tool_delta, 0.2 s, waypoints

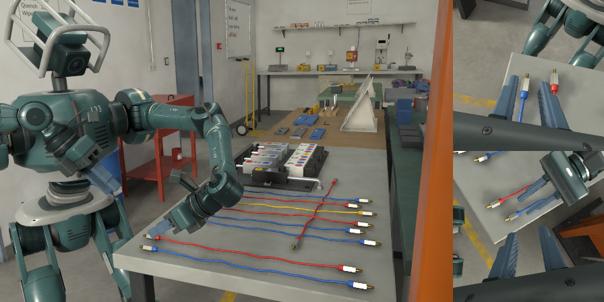R -266 287 801, 58 80 15, 68 -38 -62, 29. L -173 406 831, -78 56 29, 36 2 93, 28. Base. Camera 469, -1 26 97, 100 3 0

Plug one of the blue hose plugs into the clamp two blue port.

R490507515485503529500 L499500501500500500500 B500500500
